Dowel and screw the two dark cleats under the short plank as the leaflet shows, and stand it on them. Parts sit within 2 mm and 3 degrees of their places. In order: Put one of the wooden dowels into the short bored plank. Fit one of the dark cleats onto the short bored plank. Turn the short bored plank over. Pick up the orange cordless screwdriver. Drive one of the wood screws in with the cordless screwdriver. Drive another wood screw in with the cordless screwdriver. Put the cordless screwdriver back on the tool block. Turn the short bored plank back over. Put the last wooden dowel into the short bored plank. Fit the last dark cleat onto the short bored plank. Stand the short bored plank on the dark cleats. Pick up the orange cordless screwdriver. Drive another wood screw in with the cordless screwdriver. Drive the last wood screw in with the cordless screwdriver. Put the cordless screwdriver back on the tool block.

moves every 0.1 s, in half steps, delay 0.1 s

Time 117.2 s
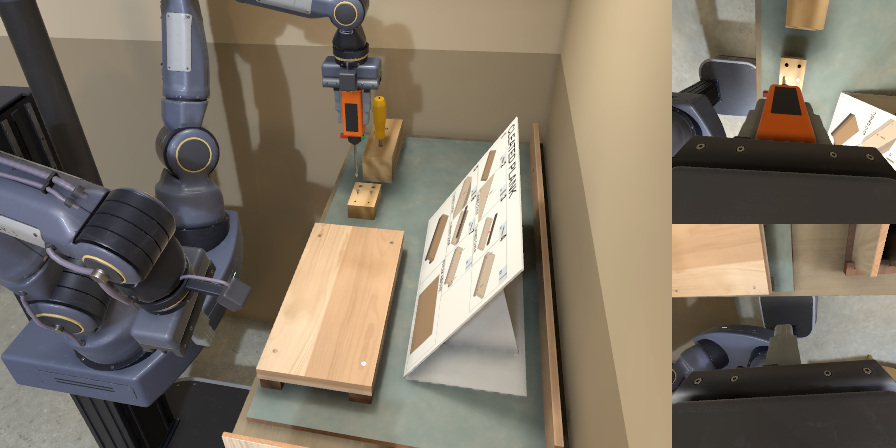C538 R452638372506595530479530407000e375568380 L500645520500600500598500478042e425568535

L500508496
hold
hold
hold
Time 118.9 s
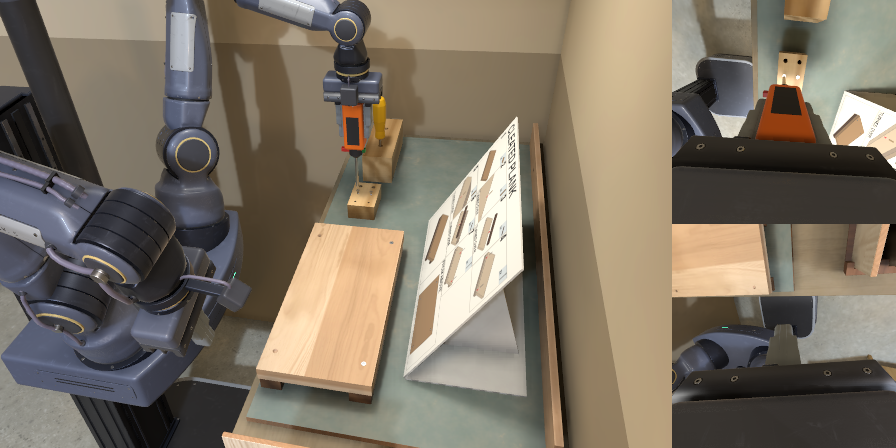C538 R452638372506595530479530407000e375568380 L500651518500600500598500478042e427569536

L498508500
L496508500
hold
hold
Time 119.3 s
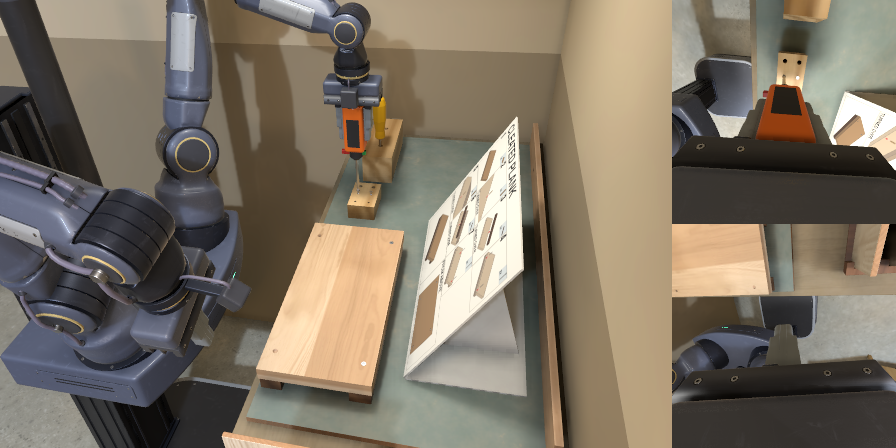C538 R451638372506595530480531407000e375568380 L500652518501600500598499478042e428569536

hold
hold
hold
L498498502
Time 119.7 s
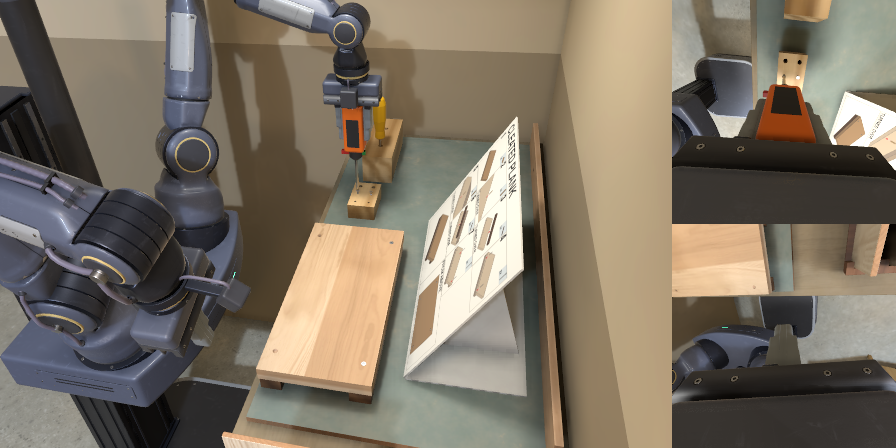C538 R451638372506595530480531407000e375568380 L500652518501600500598499478042e428569536

L498488502
L498462500
L498436498
L493426489
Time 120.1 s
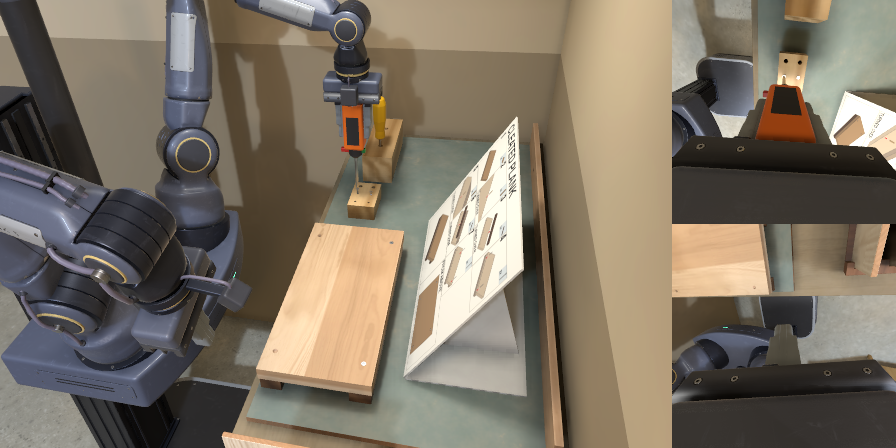C538 R452638372506595530479530407000e375568380 L500649518500600500598500478042e427569535

L484432475
L469448447
L454468420
L444484403
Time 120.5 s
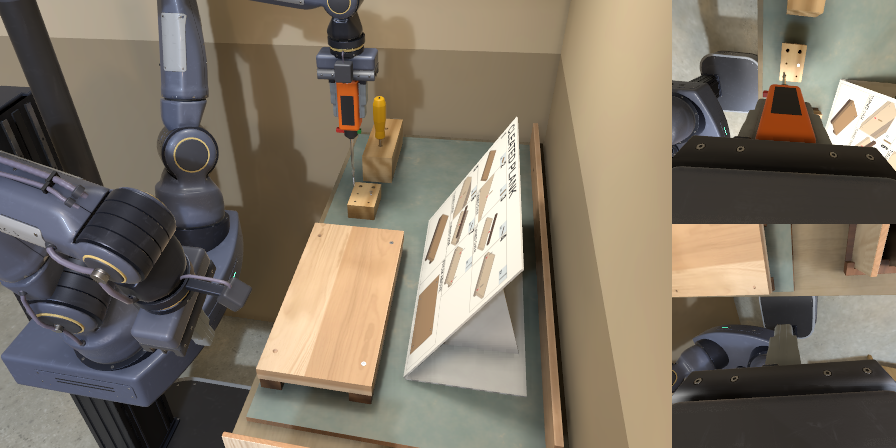C538 R452638372506595530480530407000e375568380 L497636513500600500598500478042e422567533

L442488397
L444492401498498502500
L451494412
L465502429
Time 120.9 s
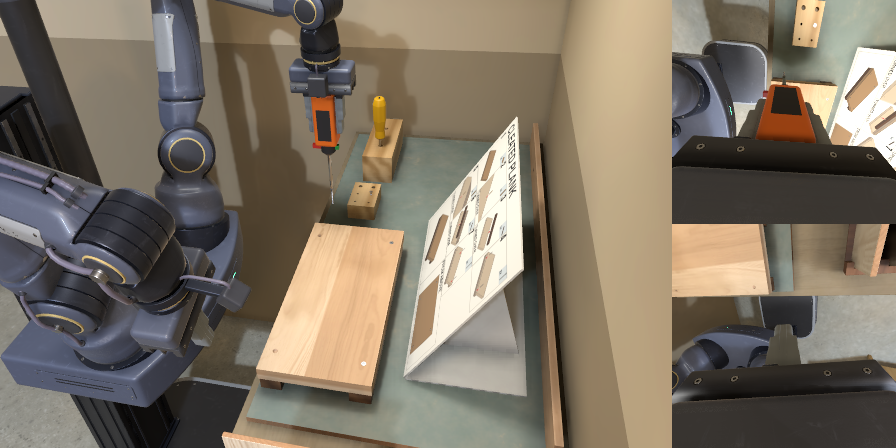C538 R451638372506595530480530407000e375568380 L486634492500600500598500479042e419567533

L479508452
L489510471
L494508482
hold
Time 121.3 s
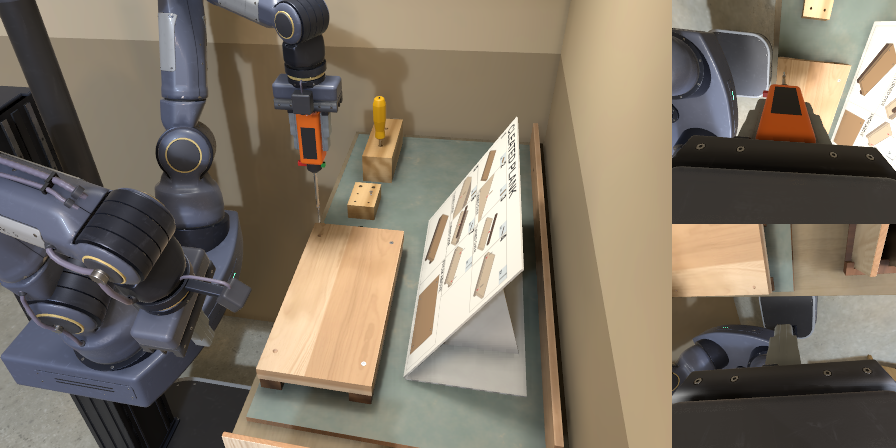C538 R451638372506595530480531407000e375568380 L481635481499600500598501479042e424567533

hold
hold
L499506494
L499516490
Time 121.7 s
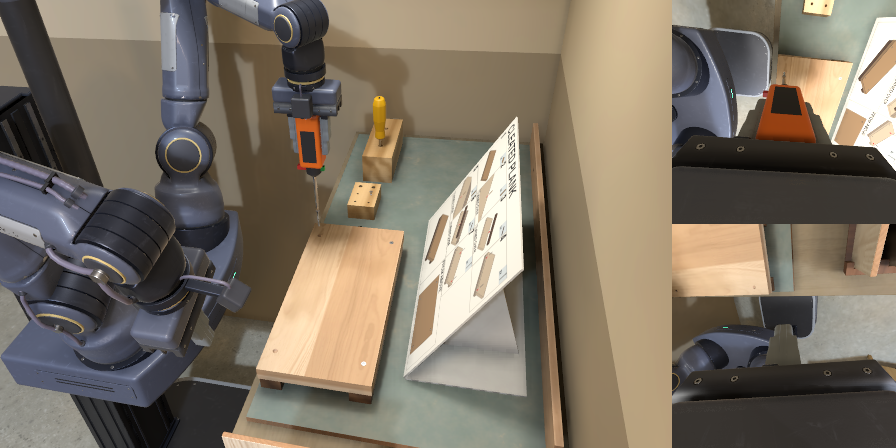C538 R451638372506595530480531407000e375568380 L481636480499600499598500479042e425568534

L499518492
L498514496
L498510500
L498510502
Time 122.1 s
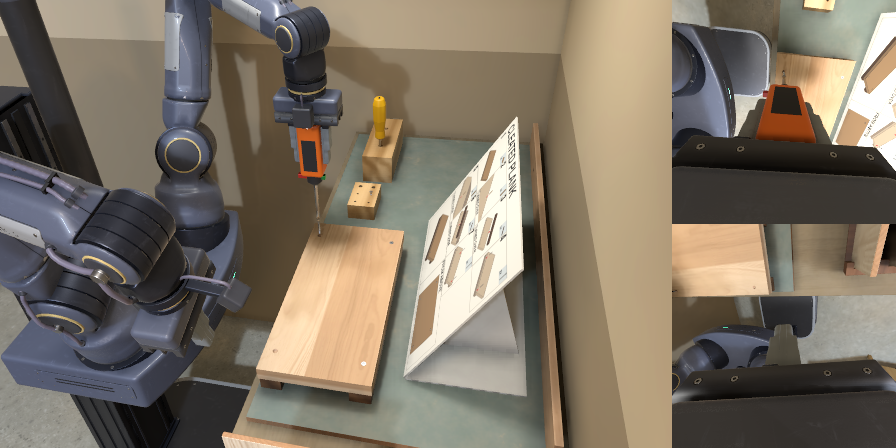C538 R451638372506595530479531407000e375568380 L481640478499600499598501479042e427568534

L498508502
L498508500
L496508500
L494508503
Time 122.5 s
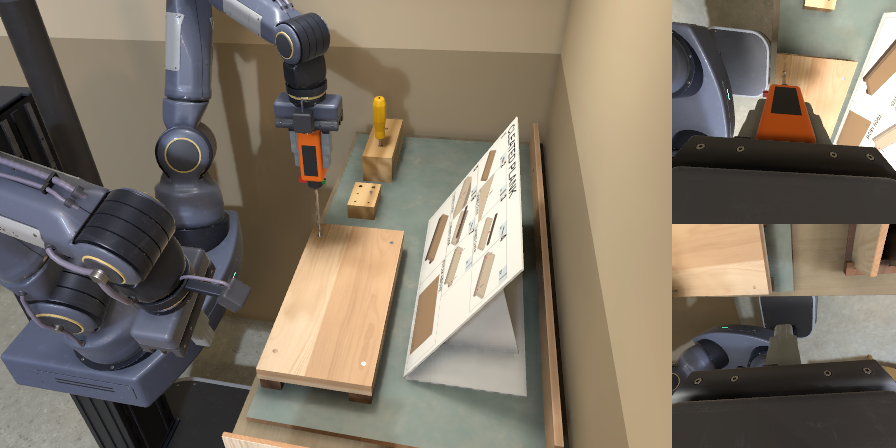C538 R451638372506595530479531407000e375568380 L481643478499600499598500479042e428568534

hold
hold
hold
L498500500
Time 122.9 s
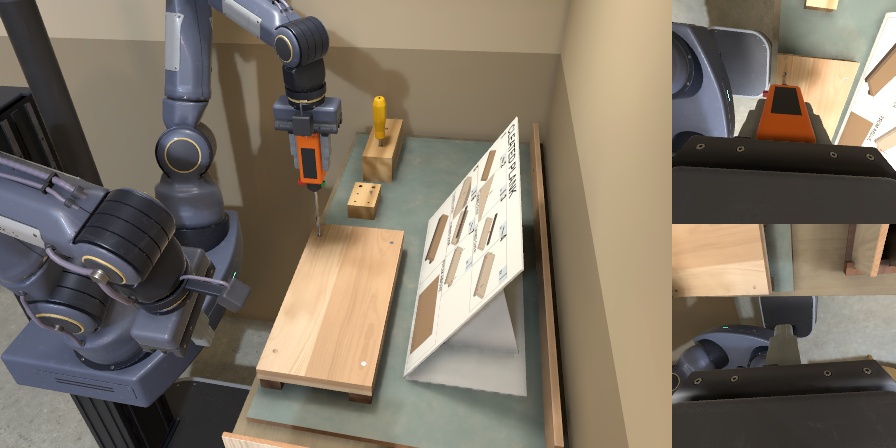C538 R451638372506595530480531407000e375568380 L480644478499600499598500479042e428568534

L498506500
L498510500
L498512500
L498512500
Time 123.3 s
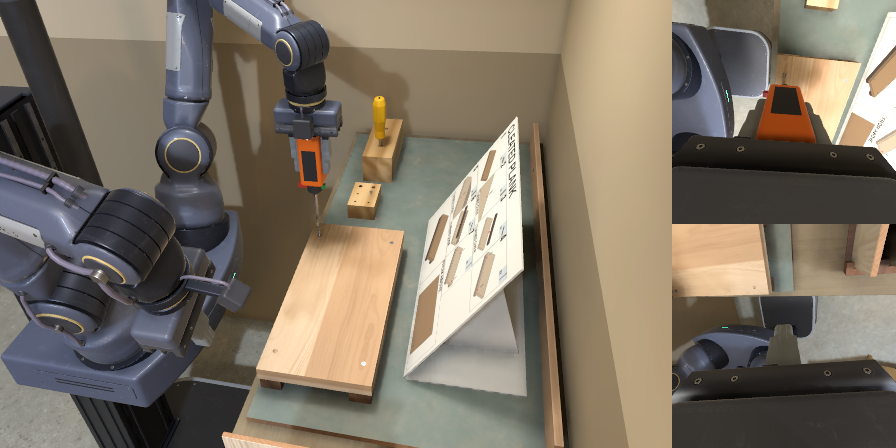C538 R451638372506595530480531407000e375568380 L480646478499600499598500479042e428568534

L498512500
L498510502
L498512502
L498516502
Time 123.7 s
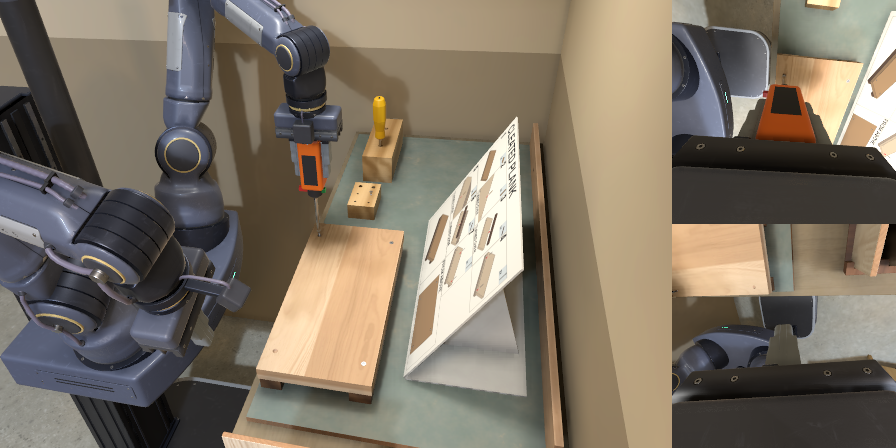C538 R451638372506595530480531407000e375568380 L480647478499600499598500479042e429568534

L498518502
L496520502
hold
hold
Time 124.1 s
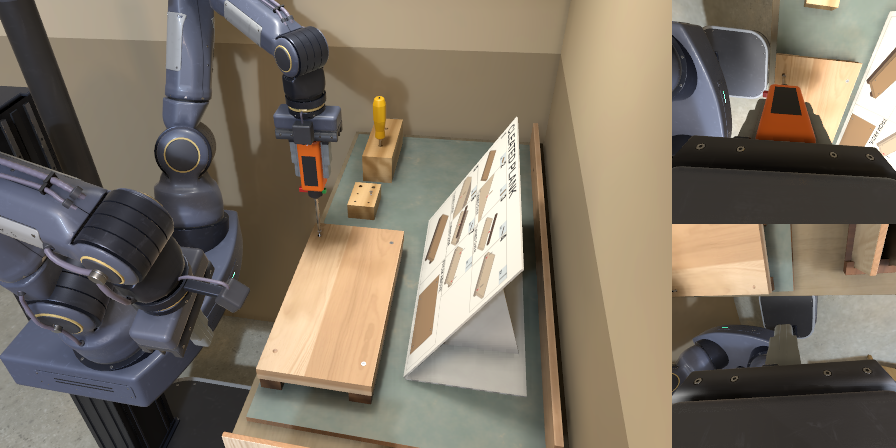C538 R451638372506595530480531407000e375568380 L480648478500600500598499480042e429568534

L498520502
L498520502
L496520502
L496520502
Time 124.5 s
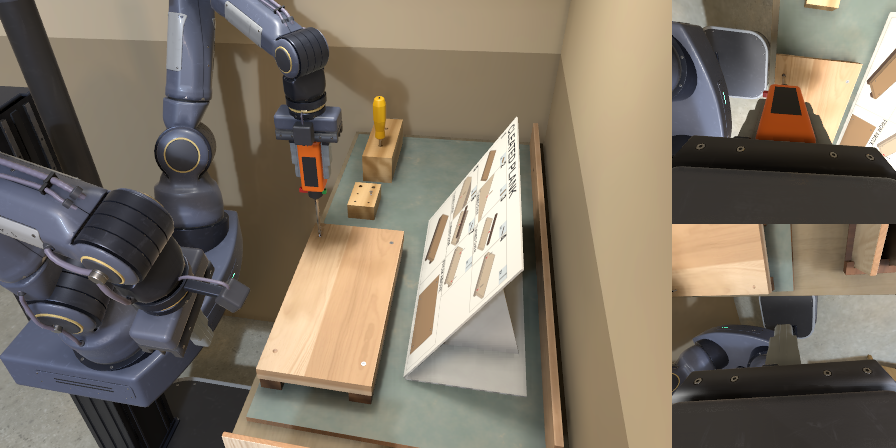C538 R451638372506595530480531407000e375568380 L480648478500600500598500480042e430568534

L496520502
hold
hold
hold
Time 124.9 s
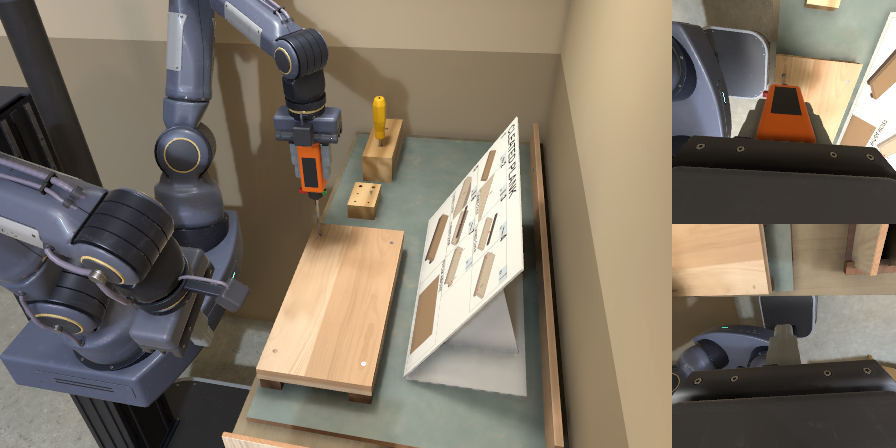C538 R451638372506595530480531407000e375568380 L480648478501600500598499480042e430568534

hold
hold
hold
L496516502
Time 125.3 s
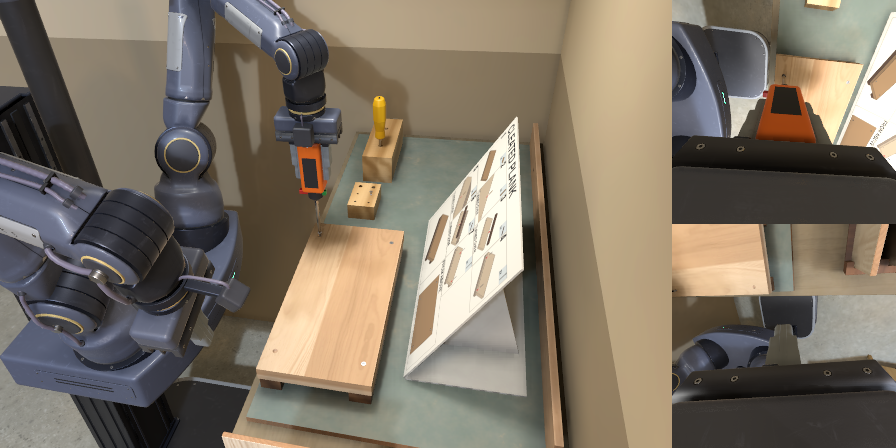C538 R451638372506595530480531407000e375568380 L480649478500600500598499480042e430568534

L496518502
L496520502
L498520502
L498520502
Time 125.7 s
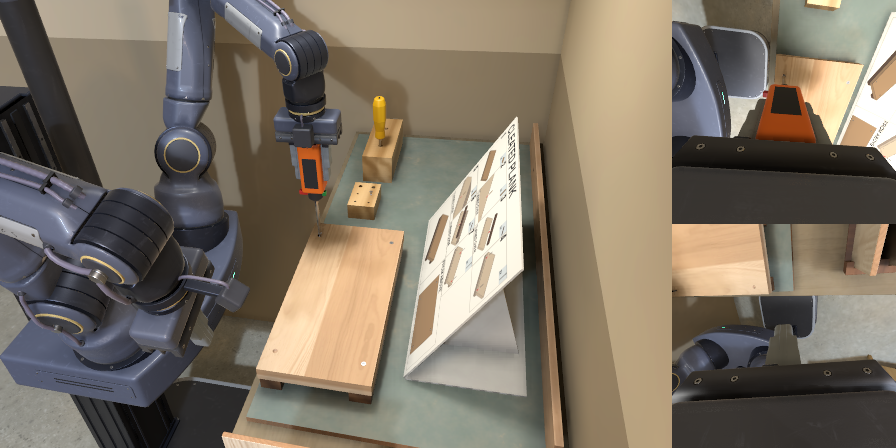C538 R451638372506595530480531407000e375568380 L480649478501600500598499480042e430568534

hold
L496520502
L496520502
L496520502
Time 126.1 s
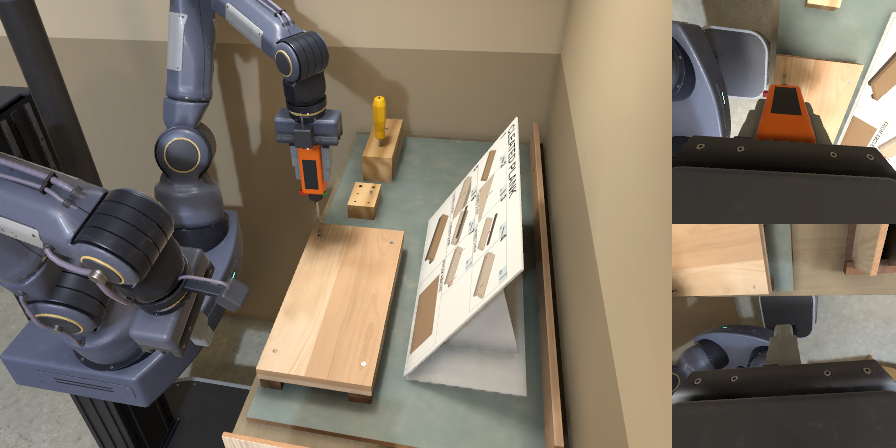C538 R451638372506595530480531407000e375568380 L480649478500600500598499480042e430568534

L498520502
L498520502
L496522502
hold
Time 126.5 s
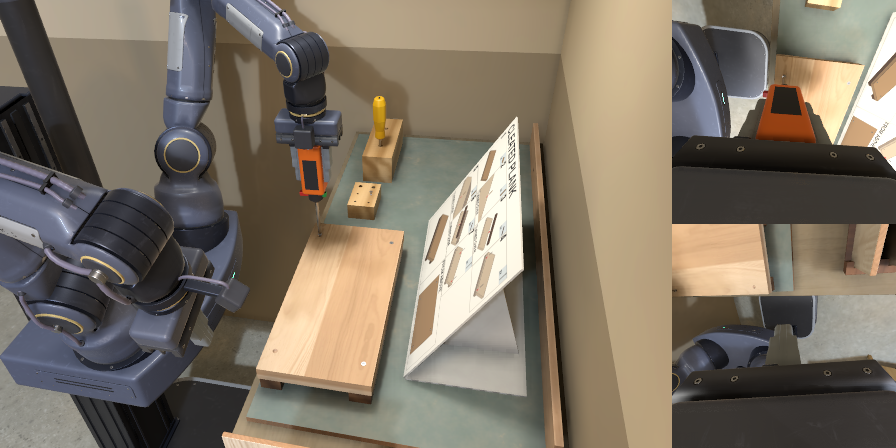C538 R451638372506595530480531407000e375568380 L480650478500600500598500480042e430569534

hold
hold
L498520502
L498520502
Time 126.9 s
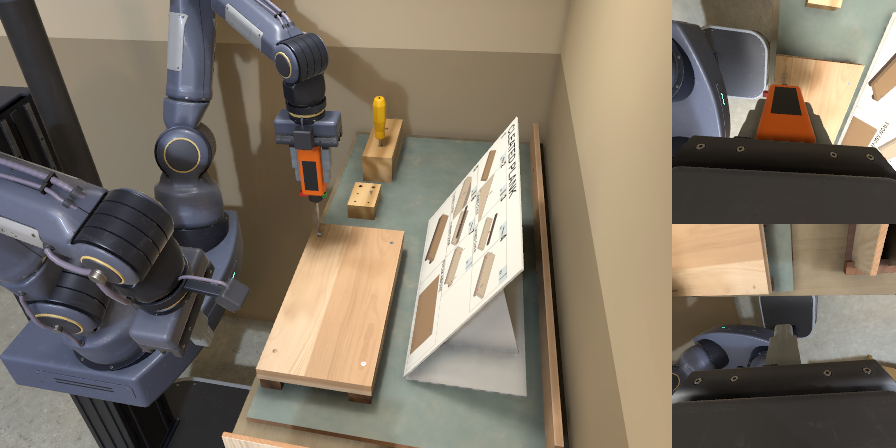C538 R451638372506595530480531407000e375568380 L480650478501600500598499481042e430569534

hold
L496522502
hold
hold
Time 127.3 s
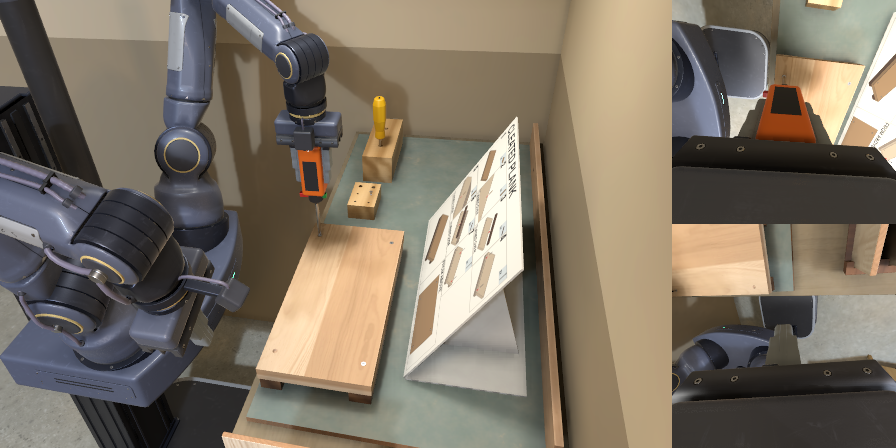C538 R451638372506595530480531407000e375568380 L480650478500600500598499481042e431569534

hold
hold
L498522502
hold
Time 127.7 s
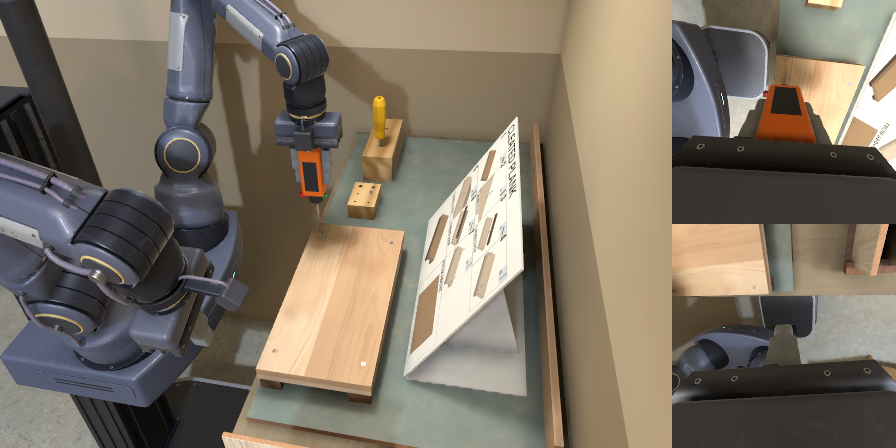C538 R451638372506595530480531407000e375568380 L480651478500600500598499481042e431569534

hold
L496522502
hold
hold
L498520502
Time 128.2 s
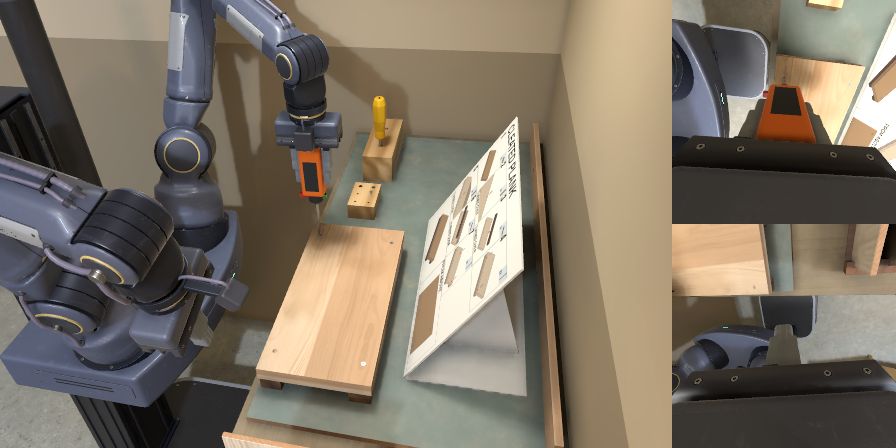C538 R451638372506595530480531407000e375568380 L480651478500600500598499481042e431569534

L498512502
L498500502
L501478506
L507456513
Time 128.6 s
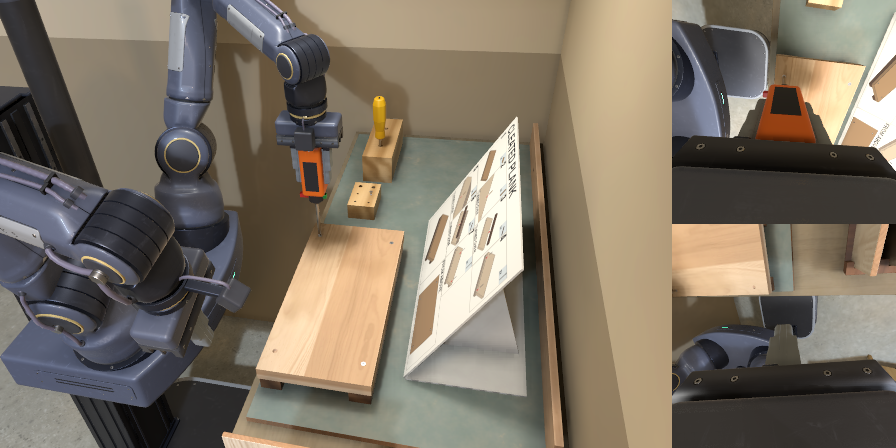C538 R451638372506595530479531407000e375568380 L481651478500600499598500480042e431569534

L522450536
L538466557
L552486577
L563496592500500498500
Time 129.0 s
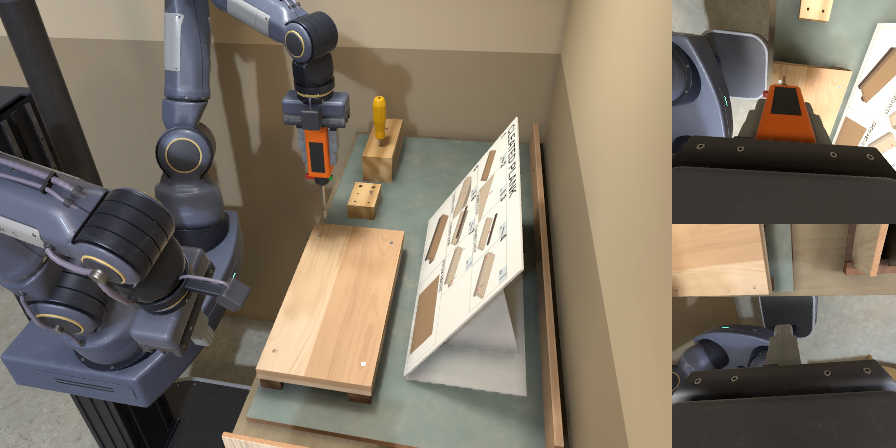C538 R451638372506595530480531407000e375568380 L485643484499600499598500479042e427568534

L566502598
L566502596502502498500
L561504593
L554506583
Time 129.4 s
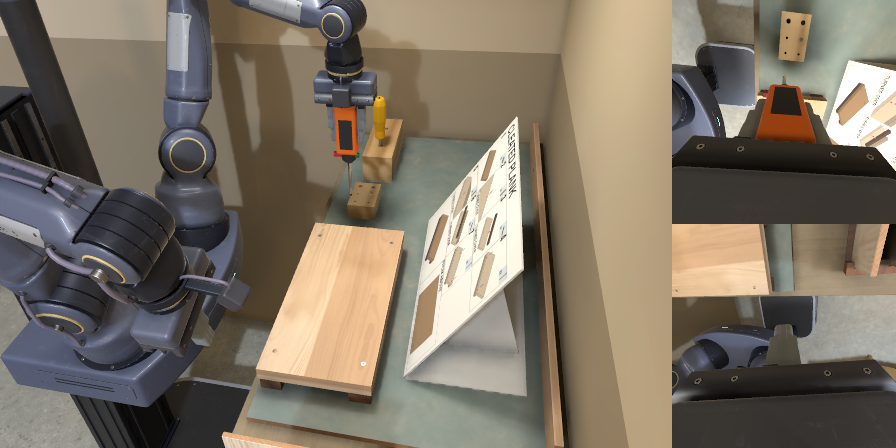C538 R451638372506595530479531407000e375568380 L499643503500600499598500479042e428569535

L538508557
L521512534
L507510513
L500508502
